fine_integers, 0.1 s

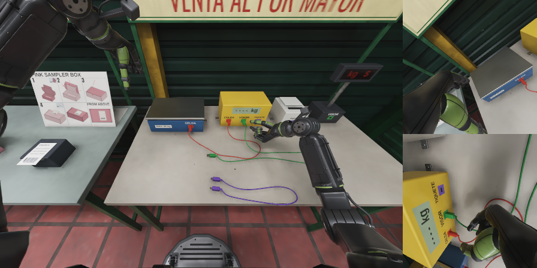R 593 -252 905, 68 72 -14, 6 -24 -97, 15, tips 15 26 125, 15 68 125, 7 43 73, -10 40 66, -21 39 59. L 545 221 1159, 0 0 -100, -100 0 0, 96, tips 15 12 123, 21 -106 124, 4 -106 125, -13 -107 122, -28 -104 102. Base. Camera 104 0 1343, 70 0 -71, 0 -100 0
59344,-25175,90481,-16970,4734,-7093,1482,1451,2555,12454,1491,6769,12534,670,4305,7342,-976,4015,6589,-2103,3914,5933,54485,22092,115858,22203,-22197,-32,9600,1505,1199,12309,2108,-10564,12424,400,-10618,12530,-1252,-10691,12154,-2812,-10437,10222,0,0,0

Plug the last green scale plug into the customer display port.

57193,-22366,90766,-18352,2481,-8422,1465,1467,2564,12456,1501,6756,12588,662,4255,7285,-982,4076,6538,-2075,3918,5946,54489,22095,115859,22197,-22190,-20,9600,1506,1199,12308,2108,-10564,12424,400,-10618,12530,-1252,-10691,12153,-2812,-10437,10222,13,26,1
